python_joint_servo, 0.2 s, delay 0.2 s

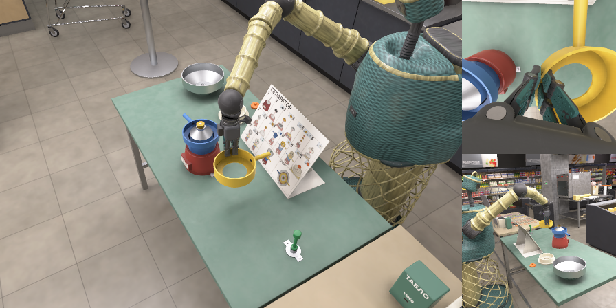R joints 125 4 52 84 -47 -66 57, 764 143 211, 0 1 -100, -2 100 1, 7. Torso joints 543. Base. Camera 939 1122 1192, -12 -69 -71, -98 17 0
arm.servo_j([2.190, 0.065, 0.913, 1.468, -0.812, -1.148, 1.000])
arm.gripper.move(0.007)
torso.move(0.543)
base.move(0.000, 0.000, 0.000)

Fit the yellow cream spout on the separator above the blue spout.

arm.servo_j([2.252, 0.087, 0.864, 1.487, -0.753, -1.144, 1.237])
arm.gripper.move(0.000)
